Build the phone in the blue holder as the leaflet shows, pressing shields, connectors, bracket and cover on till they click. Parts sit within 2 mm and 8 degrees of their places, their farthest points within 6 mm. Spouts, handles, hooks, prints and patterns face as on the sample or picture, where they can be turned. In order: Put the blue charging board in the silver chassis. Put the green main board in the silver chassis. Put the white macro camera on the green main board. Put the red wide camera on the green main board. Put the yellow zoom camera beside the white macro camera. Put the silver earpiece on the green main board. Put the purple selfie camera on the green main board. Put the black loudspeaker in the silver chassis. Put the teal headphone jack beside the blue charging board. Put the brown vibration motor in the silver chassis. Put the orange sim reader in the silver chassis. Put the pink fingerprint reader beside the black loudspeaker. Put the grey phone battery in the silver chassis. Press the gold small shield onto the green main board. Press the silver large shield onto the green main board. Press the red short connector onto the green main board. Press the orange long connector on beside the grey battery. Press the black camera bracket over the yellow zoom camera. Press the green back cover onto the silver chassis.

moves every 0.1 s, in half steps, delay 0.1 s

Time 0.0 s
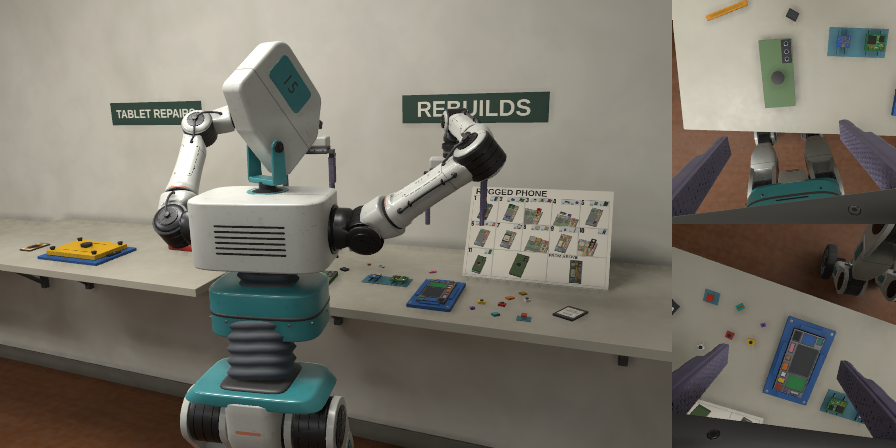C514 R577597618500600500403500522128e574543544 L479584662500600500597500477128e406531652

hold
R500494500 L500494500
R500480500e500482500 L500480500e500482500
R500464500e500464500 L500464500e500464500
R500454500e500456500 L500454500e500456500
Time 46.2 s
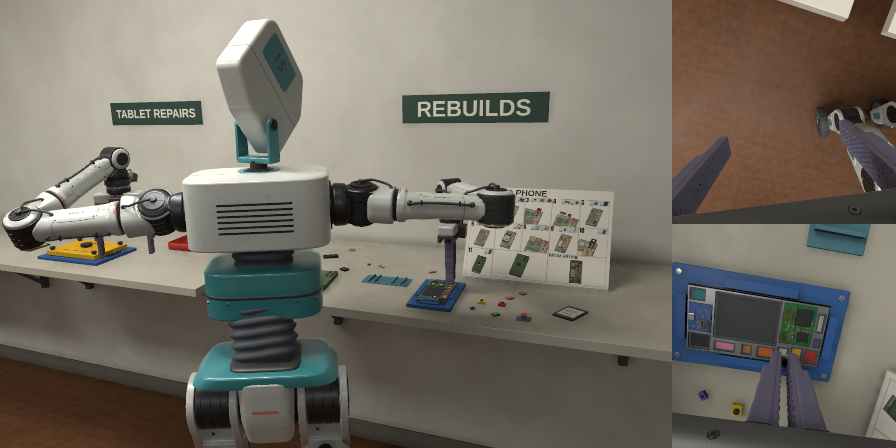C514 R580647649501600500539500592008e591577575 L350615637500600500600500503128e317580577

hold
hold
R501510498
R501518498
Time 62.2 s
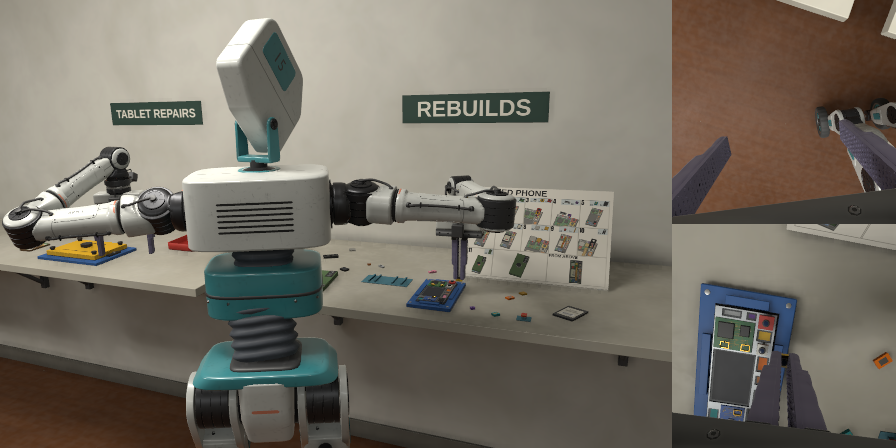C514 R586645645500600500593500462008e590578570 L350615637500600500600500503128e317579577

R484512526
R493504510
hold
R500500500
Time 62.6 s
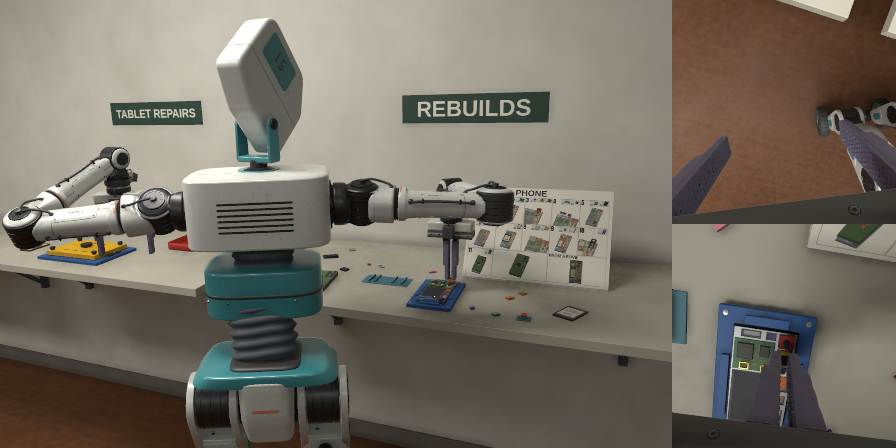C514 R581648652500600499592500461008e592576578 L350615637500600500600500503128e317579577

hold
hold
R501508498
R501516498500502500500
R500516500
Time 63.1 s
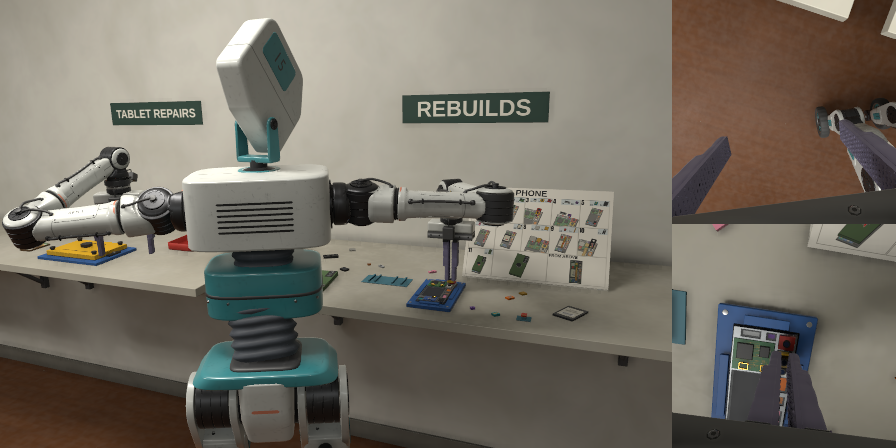C514 R581648652500600500592500461008e592576578 L350615637500600500600500503128e317579577

R500512500
R500510500
R500508500
hold
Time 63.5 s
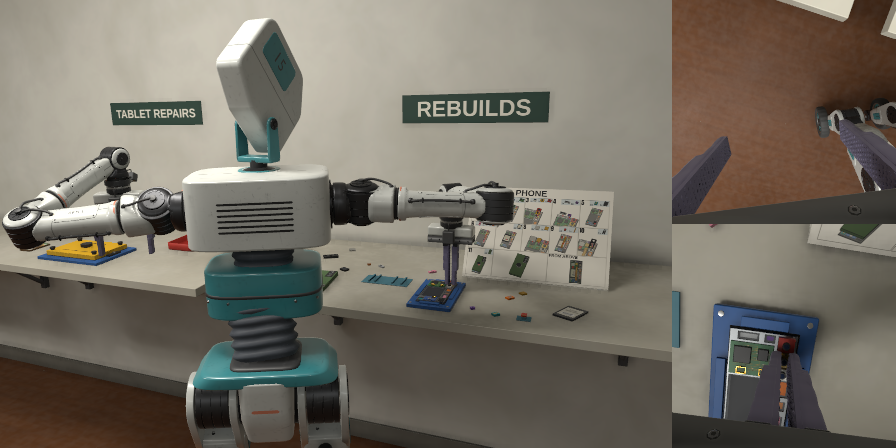C514 R581651652500600500592500460008e592576578 L350615637500600500600500503128e317579577

R500504500
hold
hold
hold
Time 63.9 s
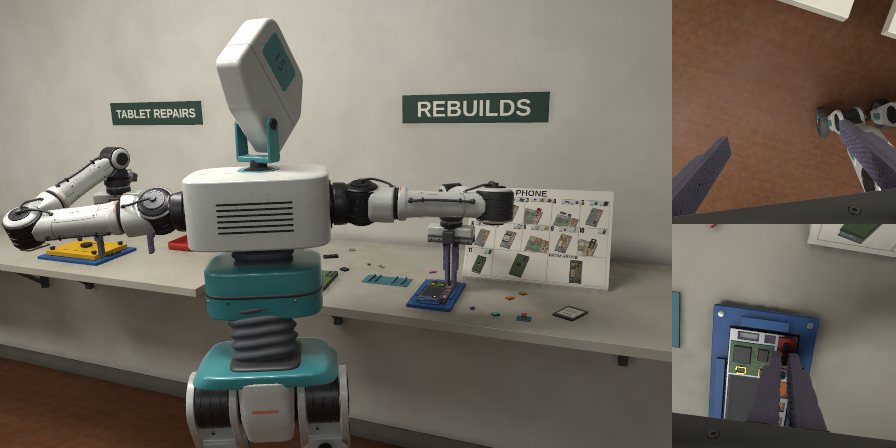C514 R581651652500600500592500460008e592576578 L350615637500600500600500503128e317579577

R500502500
R500500500500500500505
hold
hold
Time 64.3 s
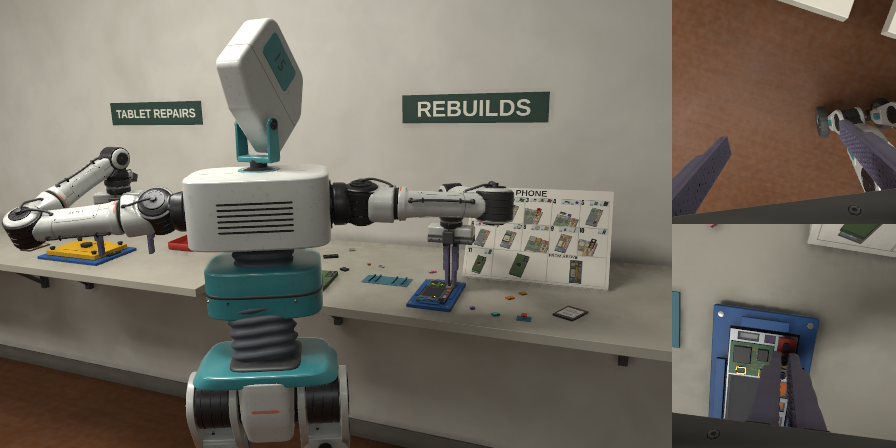C514 R581651652500600500592500460008e592576578 L350615637500600500600500503128e317579577

hold
R500498500
R500494500
R500488500
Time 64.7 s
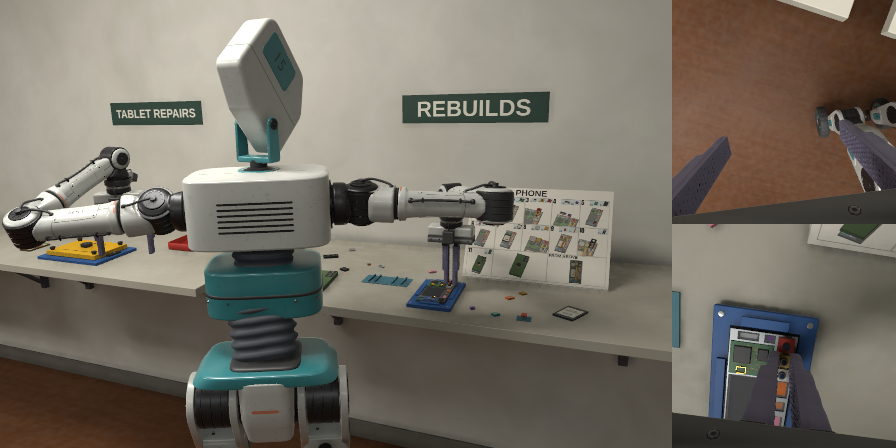C514 R581651652500600500592500460013e592576578 L350615637500600500600500503128e317579577

R499476502
R498468506500502500500
R488470519500506500500
R473478536500512500509
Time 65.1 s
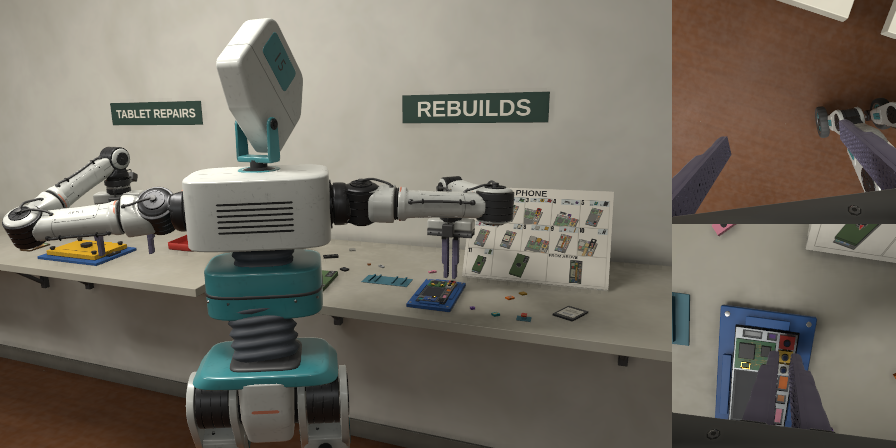C514 R581646653500600500591500459013e592576578 L350615637500600500600500503128e317579577

R452488566500520500500
R433496589500528500517
R422500604500530500500
R417500610500530500517
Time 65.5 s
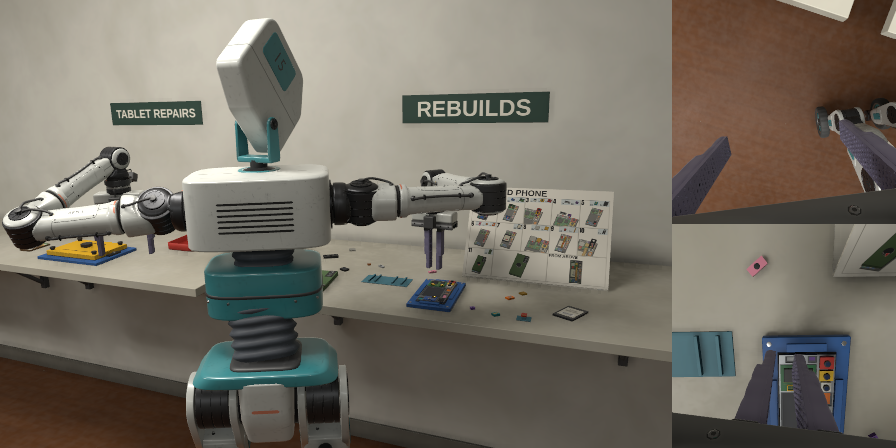C514 R569643669500600500583500444030e592574594 L350615637500600500600500503128e317579577

R417500612500530500500e460482629
R417502612502528501500e446478625
R417510612502528501500e437488616
R420516609503530499500
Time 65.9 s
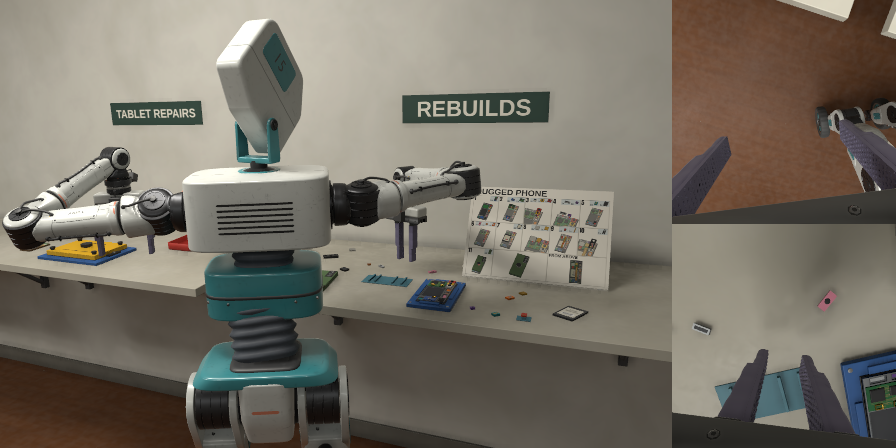C514 R551644693500600499568499427038e583570623 L350615637500600500600500503128e317580577

R428526595503528499500
R443530576503524499500
R466524548502516501500
R485514524502508501500
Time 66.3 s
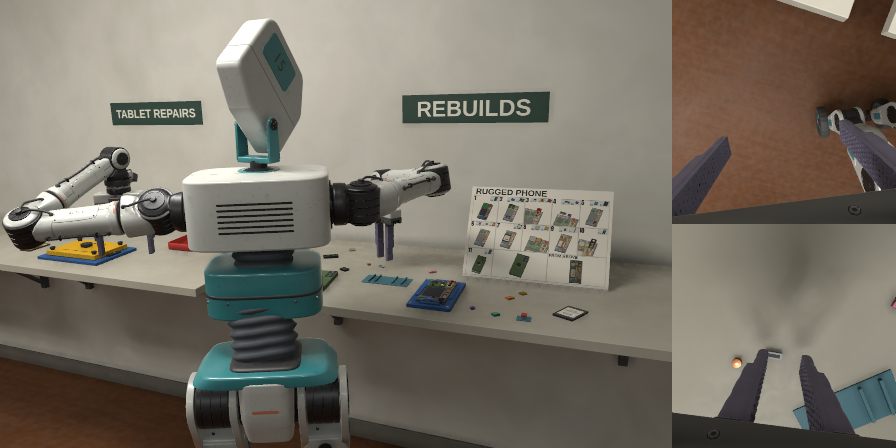C514 R537649711500600499554499416038e567571643 L350615637500600500600500503128e317580577

R497506507
hold
hold
hold
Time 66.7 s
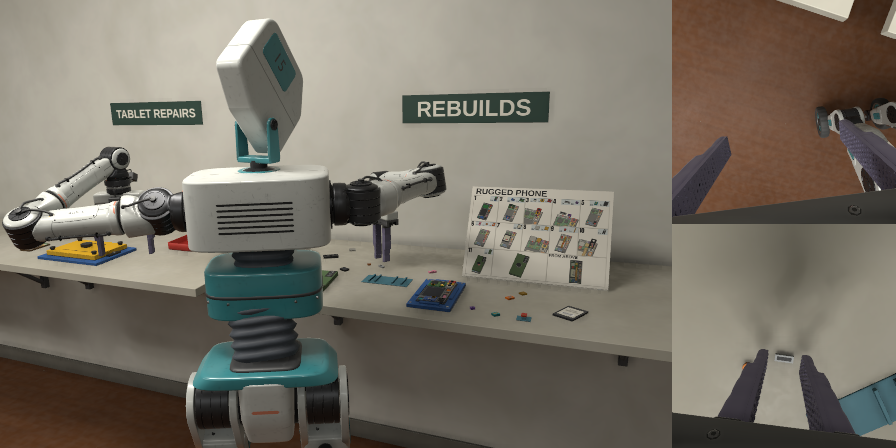C514 R535650714500600499551500414038e564572646 L350615637500600500600500503128e317580577

R502512501
R502524501
R502526501
R502520501
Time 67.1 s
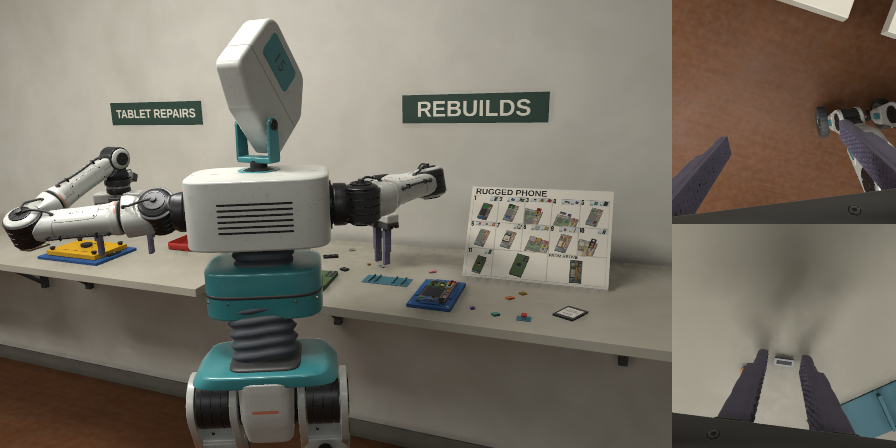C514 R535654714500600500551500414038e564573646 L350615637500600500600500503128e317580577

R500512500
R500506500
hold
hold
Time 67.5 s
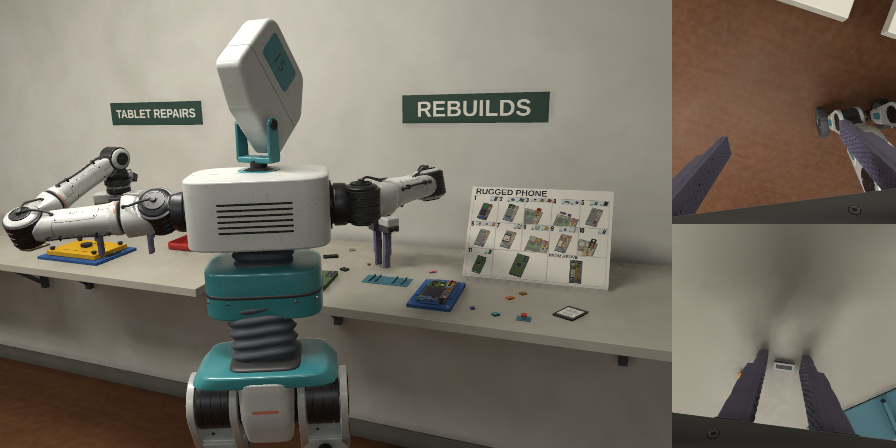C514 R536656714500600500551500414038e564575646 L350615637500600500600500503128e317580577

R500500500500500500481
hold
hold
hold
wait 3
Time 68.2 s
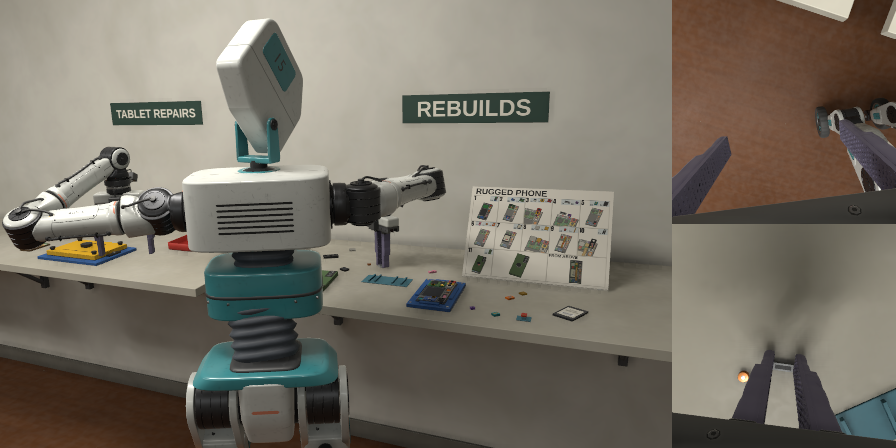C514 R536656714500600500551500414023e564575646 L350615637500600500600500503128e317580577

hold
R500494500
R500486500
R501472498
R504458495500498500500
R514452482500492500500
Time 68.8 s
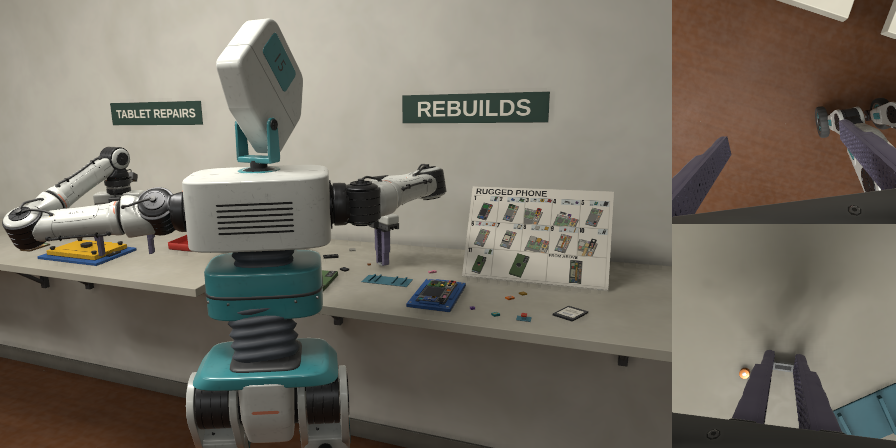C514 R536653714500600500551500414023e564573646 L350615637500600500600500503128e317580577

R529458463500484500500
R551470433500474500500
R568484408500468500500
R579494393499466502500
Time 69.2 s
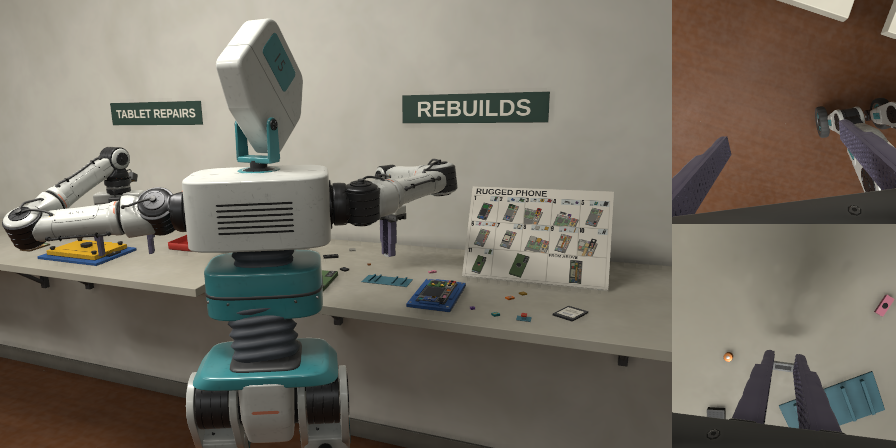C514 R542644706500600501561500421023e573570637 L350615637500600500600500503128e317580577

R585500389497464501500
R586506387498462499500
R583510388498464499500
R573518401498466499500
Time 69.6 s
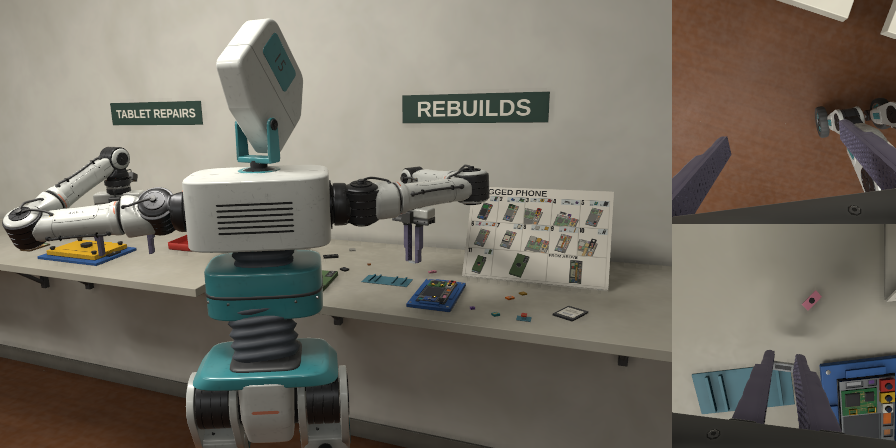C514 R560644682500600501580501440023e588572611 L350615637500600500600500503128e317580577

R558524421498470499500
R537520451498480499500
R518512477498490499500
R507506494
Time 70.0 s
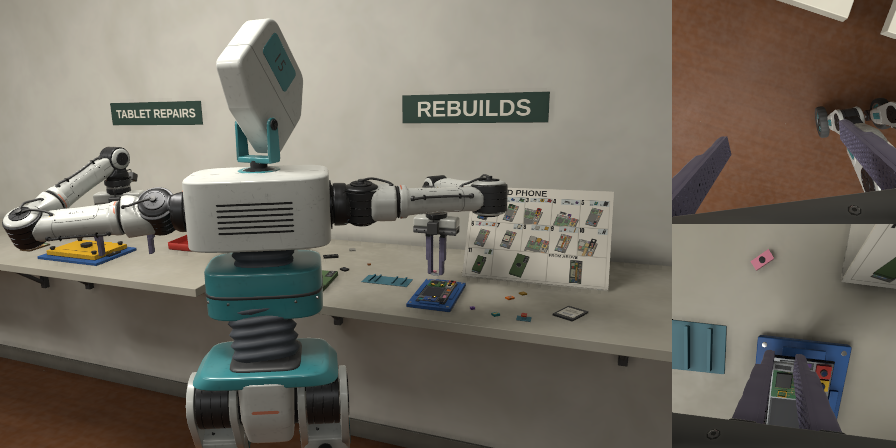C514 R572647665500600501591500458023e592575591 L350615637500600500600500503128e317580577

R501502498
hold
R500500500
hold
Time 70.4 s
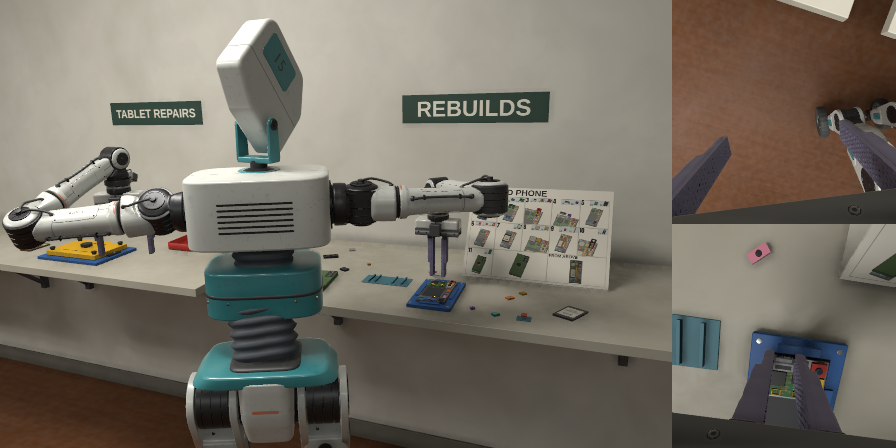C514 R574648663500600500592500460023e592575591 L350615637500600500600500503128e317580577

R500508500
R500516500500498500500
R500516500
R500512500
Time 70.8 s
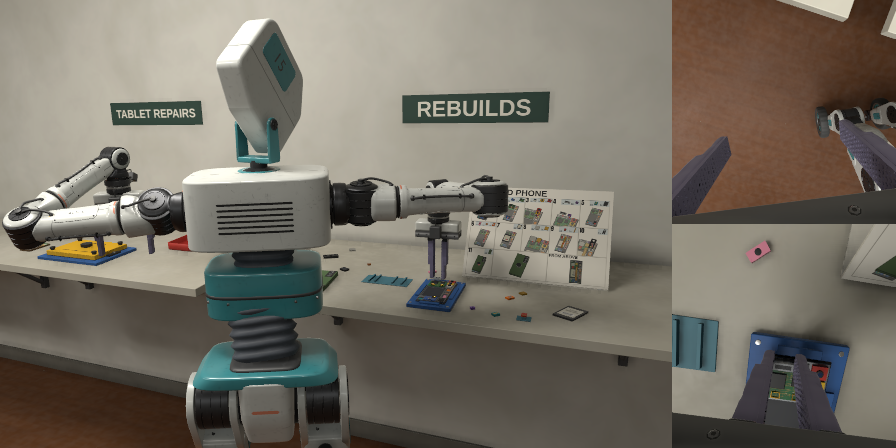C514 R574651663500600500592500461023e592575591 L350615637500600500600500503128e317580577

R501510503
R502508501
R500504500
hold
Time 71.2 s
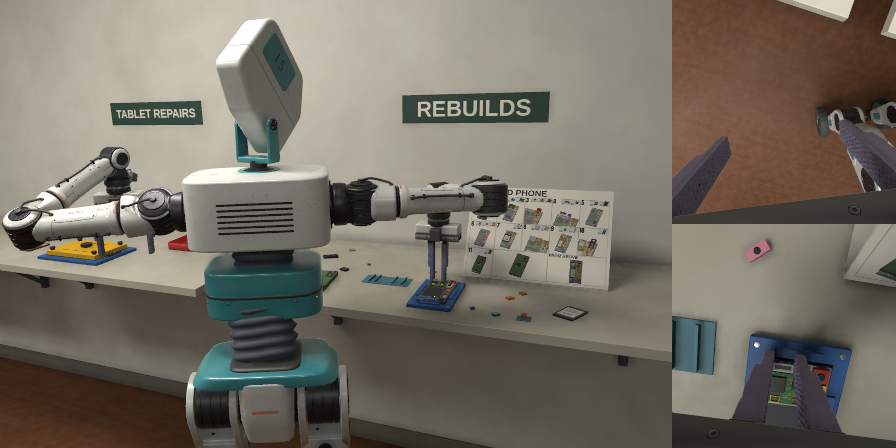C514 R574652663500600500592500461023e592575591 L350615637500600500600500503128e317580577

hold
R500502500
R500500500500500500510
R500500500500500500505
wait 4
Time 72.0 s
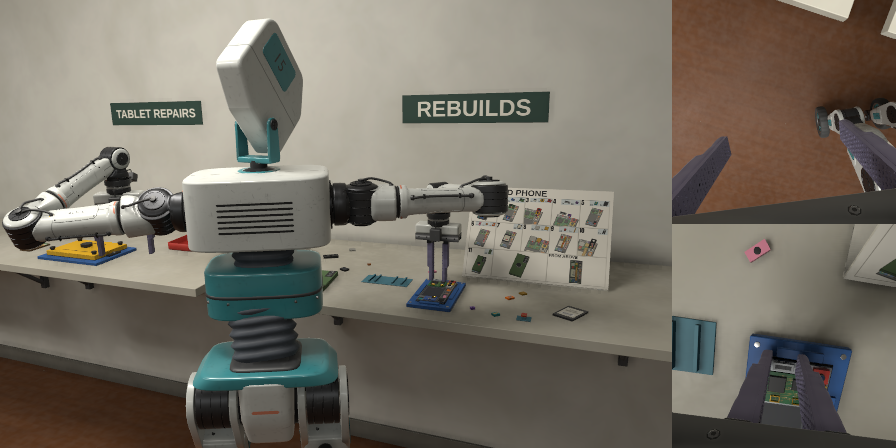C514 R574652663500600500592500461028e592575591 L350615637500600500600500503128e317580577

hold
R500494500
R500486500
R501474498
R502466494500504500500
R508468477499518502500
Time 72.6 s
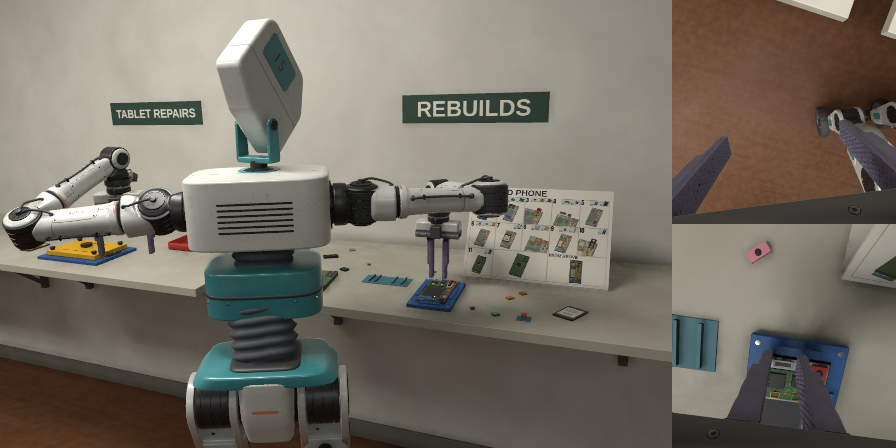C514 R574649663500600500592500461028e592575591 L350615637500600500600500503128e317580577

R515474454499534502500
R527486418500552500500e496520413 Le502500501
R538496388500566500500e484528380
R544510369499574502500e468530362
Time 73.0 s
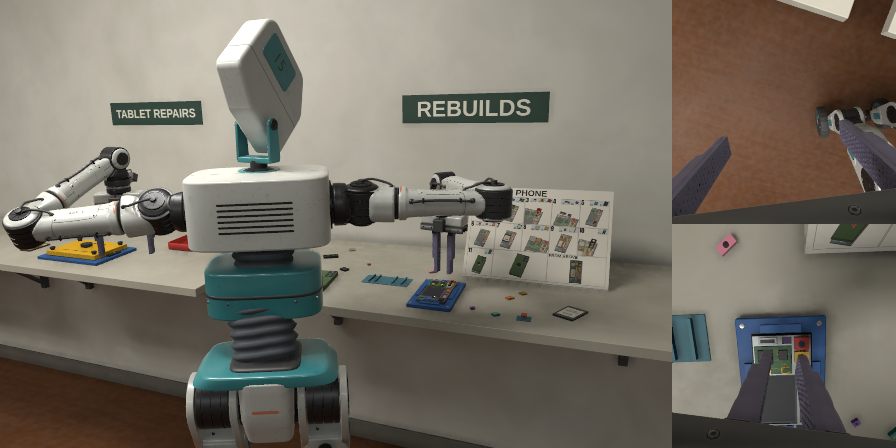C514 R576643656500600500583500445028e592576579 L350615637500600500600500503128e317580577

R545518365498574499500e454524365
R539526380498570499500e448518384
R533528403497562501500e452510409
R520522439497542501500
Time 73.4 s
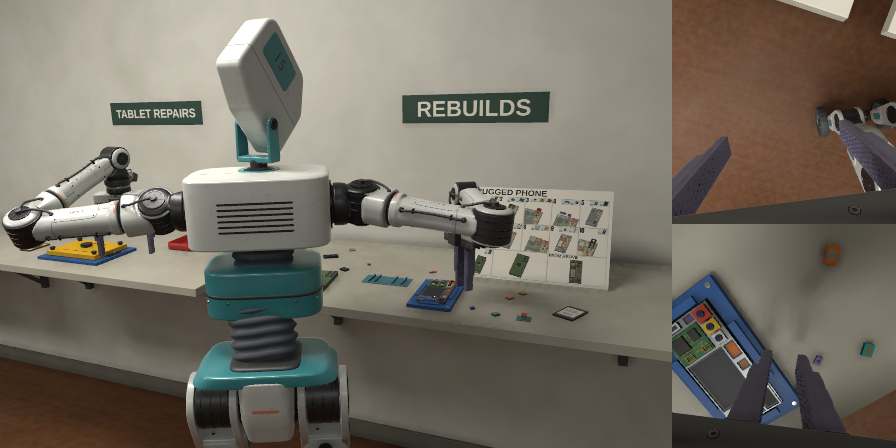C514 R587647625500600501536501407028e582582550 L350615637500600500600500503128e317579577

R510514472498522499500
R504506491
hold
hold
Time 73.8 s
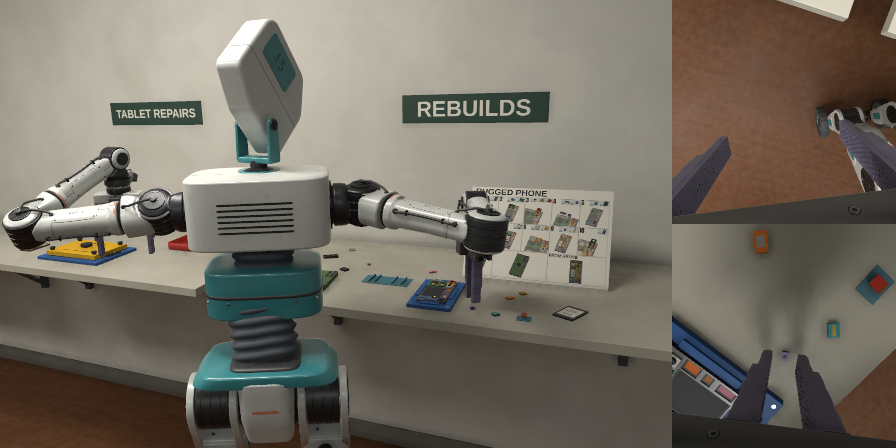C514 R589650617500600500515500401028e578583542 L350615637500600500600500503128e317580577

hold
R500512500
R498524499500498500500
R498524499500496500500
R500518500
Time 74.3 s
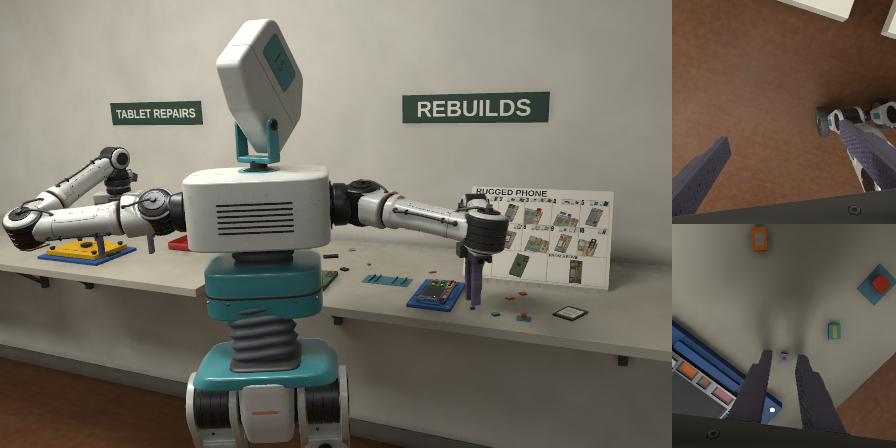C514 R589652616500600500516500401028e578582542 L350615637500600500600500503128e317580577

R500512500
R500508500
hold
hold
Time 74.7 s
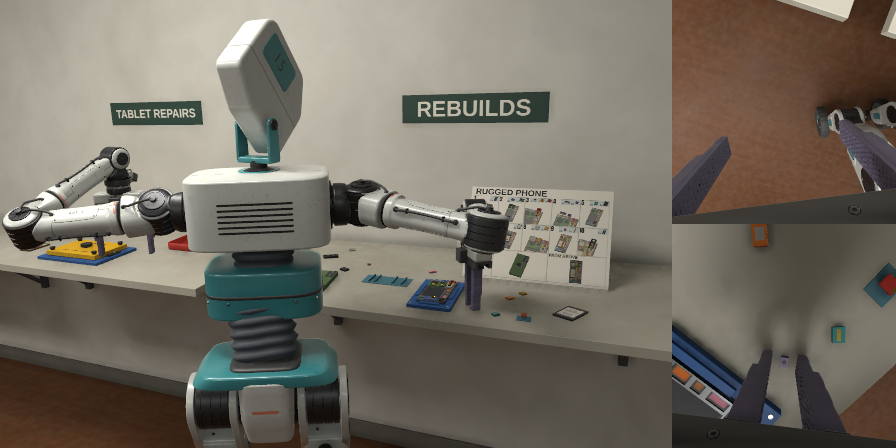C514 R589656616500600500517500402028e578582542 L350615637500600500600500503128e317580577

R500500500500500500479
hold
hold
hold
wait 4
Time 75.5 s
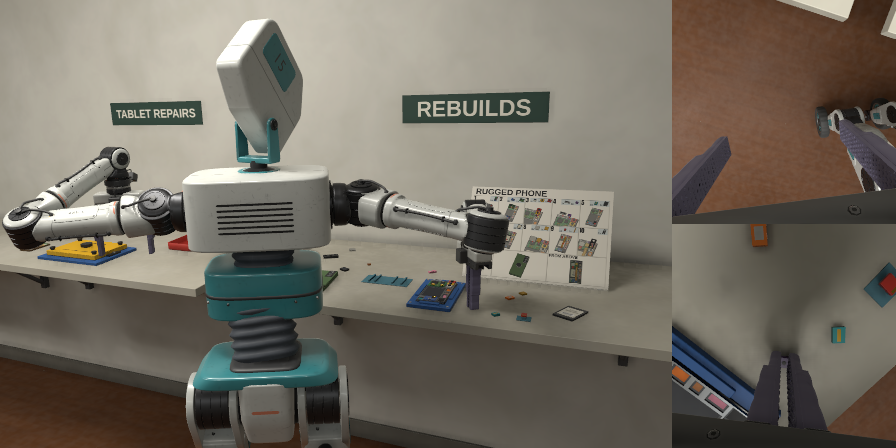C514 R589656616500600500517500402008e578582542 L350615637500600500600500503128e317580577

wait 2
R500494500
R500486500e498506499
R498472499e498504499
R498458506500502500500e503498503
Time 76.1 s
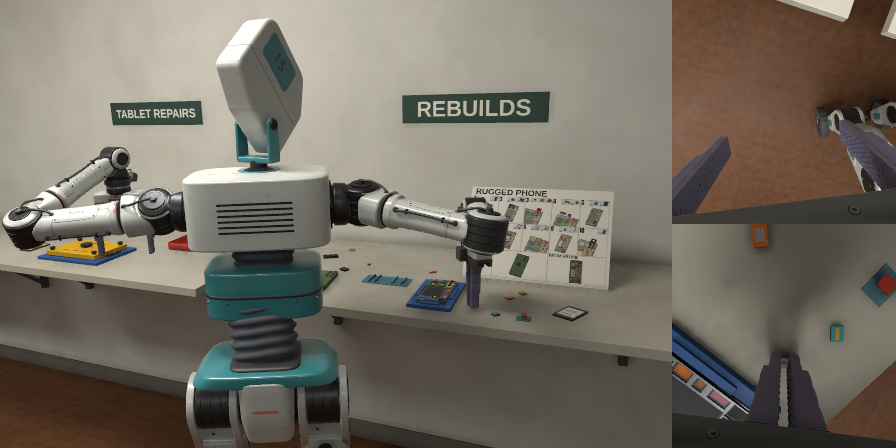C514 R589654616500600500517500402008e578583542 L350615637500600500600500503128e317579577

R495454522500510500500e514496519
R490458544500518500500e526496540
R483472575500530500500e541492570
R475488603499538502500e551490605
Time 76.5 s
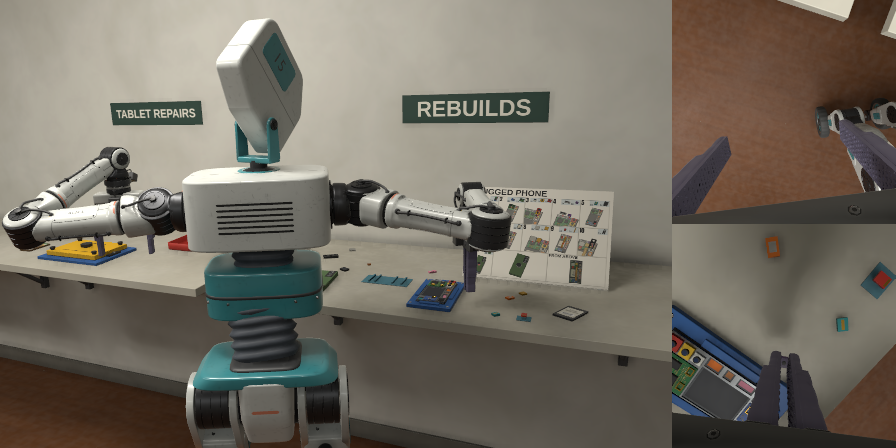C514 R588644623500600500507500400008e581582546 L350615637500600500600500503128e317579577

R472500621499542502500e549484624
R470506624500542500500
R473514608501540498500
R478518586503534499500
